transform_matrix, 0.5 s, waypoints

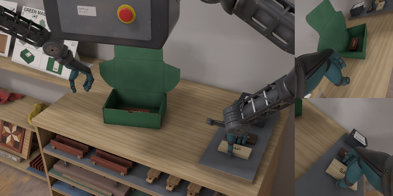R 154 -353 32, 1 0 -100, 98 -17 1, 63, tips 15 7 124, 21 85 126, 4 84 125, -13 86 122. L 237 269 132, -11 11 -99, -71 69 16, 36, tips 15 -21 124, 21 -72 125, 4 -72 125, -12 -74 122. Base. Camera -904 -357 897, 81 24 -54, 28 -96 -2
right matrix: 0.173 0.985 0.007 0.154 0.985 -0.173 0.003 -0.353 0.004 0.007 -1.000 0.032; gripper: 0.063; thumb: 0.015 0.007 0.124; index: 0.021 0.085 0.126; middle: 0.004 0.084 0.125; ring: -0.013 0.086 0.122
left matrix: -0.699 -0.706 -0.114 0.237 -0.715 0.691 0.105 0.269 0.004 0.155 -0.988 0.132; gripper: 0.036; thumb: 0.015 -0.021 0.124; index: 0.021 -0.072 0.125; middle: 0.004 -0.072 0.125; ring: -0.012 -0.074 0.122
base: 0.000 0.000 0.000

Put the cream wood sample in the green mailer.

right matrix: 0.173 0.985 0.003 0.154 0.985 -0.173 0.003 -0.353 0.003 0.002 -1.000 0.030; gripper: 0.035; thumb: 0.015 0.016 0.125; index: 0.021 0.076 0.125; middle: 0.004 0.074 0.125; ring: -0.013 0.074 0.122
left matrix: -0.699 -0.706 -0.114 0.237 -0.715 0.691 0.105 0.269 0.004 0.155 -0.988 0.133; index: 0.021 -0.073 0.125; middle: 0.004 -0.073 0.125
